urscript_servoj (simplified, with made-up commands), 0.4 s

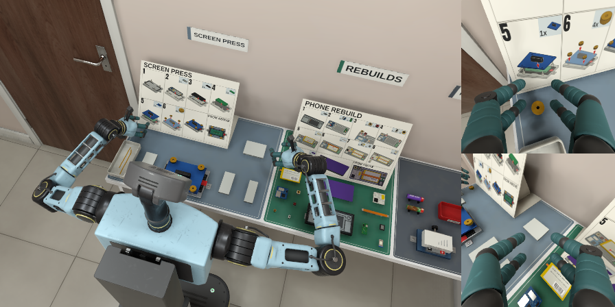R joints 20 72 -11 112 -85 58 -113, 528 -274 169, 54 54 -64, 71 -71 0, 38, tips 19 -27 131, 19 27 131, -19 27 131, -19 -28 131. L joints 5 56 -4 113 -126 57 -83, 555 326 68, 71 -21 -68, -28 -96 1, 38, tips 19 27 131, 19 -27 131, -19 -27 131, -19 28 131. Torso joints 674. Base. Camera -315 -275 1399, 53 12 -84, 27 -96 3
right: servoj([0.3564, 1.2506, -0.1962, 1.9547, -1.4810, 1.0169, -1.9648])
right: rq_move(169)
right: set_thumb([0.019, -0.027, 0.131])
right: set_index([0.019, 0.027, 0.131])
right: set_middle([-0.019, 0.027, 0.131])
right: set_ring([-0.019, -0.028, 0.131])
left: servoj([0.0825, 0.9740, -0.0739, 1.9761, -2.2067, 0.9883, -1.4475])
left: rq_move(169)
left: set_thumb([0.019, 0.027, 0.131])
left: set_index([0.019, -0.027, 0.131])
left: set_middle([-0.019, -0.027, 0.131])
left: set_ring([-0.019, 0.028, 0.131])
set_torso([0.674])
set_base([0.000, 0.000, 0.0000])

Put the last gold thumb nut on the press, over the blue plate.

right: rq_move(168)
left: servoj([0.0835, 0.9639, -0.0806, 1.9732, -2.2370, 0.9889, -1.4232])
left: set_middle([-0.019, -0.028, 0.132])
left: set_ring([-0.019, 0.028, 0.130])
set_base([0.000, 0.000, -0.0002])
